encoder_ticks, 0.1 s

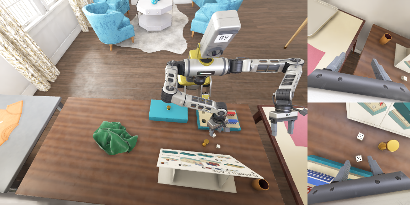R joints 103 13 -99 90 -89 75 -127, 476 28 834, 23 11 -97, 42 -91 0, 53. L joints 131 69 -120 114 -110 64 -123, 525 337 938, 70 9 -71, 13 -99 1, 78. Torso joints 242. Base. Camera 823 -310 1674, -57 -6 -82, -2 100 -6
3222,2191,924,3069,1038,2903,601,53,3536,2832,682,3340,794,2775,648,78,242,0,0,2048

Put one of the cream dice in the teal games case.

3204,2181,909,3063,1016,2887,613,53,3536,2832,682,3340,794,2775,648,78,242,0,0,2048
